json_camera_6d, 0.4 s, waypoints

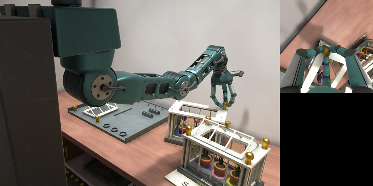R 384 48 1039, 19 97 15, -45 22 -87, 20, tips 0 -18 152, 15 9 152, -16 9 152. Base. Camera 573, 2 -94 -34
{"arm": {"position": [0.384, 0.048, 1.039], "rotation": [0.873, -0.099, -0.478, -0.449, 0.220, -0.866], "gripper": 0.020, "thumb": [0.000, -0.018, 0.152], "index": [0.015, 0.009, 0.152], "middle": [-0.016, 0.009, 0.152]}, "base": [0.000, 0.000, 0.000]}

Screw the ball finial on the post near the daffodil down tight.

{"arm": {"position": [0.384, 0.047, 1.040], "rotation": [0.742, -0.041, -0.669, -0.654, 0.170, -0.737], "gripper": 0.005, "thumb": [0.000, -0.012, 0.149], "index": [0.005, 0.003, 0.147], "middle": [-0.006, 0.004, 0.147]}, "base": [0.000, 0.000, 0.000]}
